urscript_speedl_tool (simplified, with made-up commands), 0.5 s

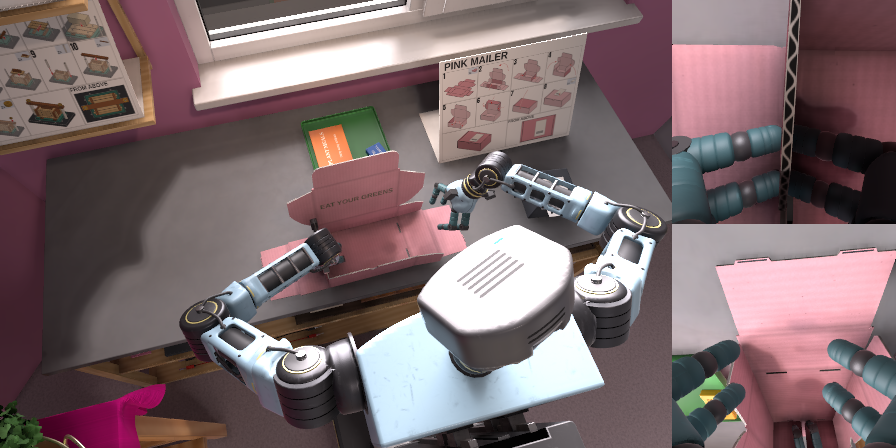R 272 1111 538, -38 92 -7, 19 0 -98, 60, tips 19 -38 120, 19 38 120, -19 38 120, -19 -38 120. L -51 1177 437, -6 97 23, 97 0 26, 0, tips 19 6 106, 19 -7 105, -19 -6 107, -19 6 107. Base. Camera 1956, -1 91 42, 100 1 0

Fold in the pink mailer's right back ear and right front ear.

right: speedl(in_tool([-0.038, 0.009, 0.062, -0.16, -0.08, -0.37]), a=5)
right: rq_move(120)
right: set_thumb([0.000, 0.000, 0.000])
right: set_index([0.000, 0.000, 0.000])
right: set_middle([0.000, 0.000, 0.000])
right: set_ring([0.000, 0.000, 0.000])
left: speedl(in_tool([0.000, -0.001, 0.000, 0.00, 0.00, 0.00]), a=5)
left: rq_move(255)
left: set_thumb([0.000, 0.000, 0.000])
left: set_index([0.000, 0.000, 0.000])
left: set_middle([0.000, 0.000, 0.000])
left: set_ring([0.000, 0.000, 0.000])
set_base([0.000, 0.000, 0.000])
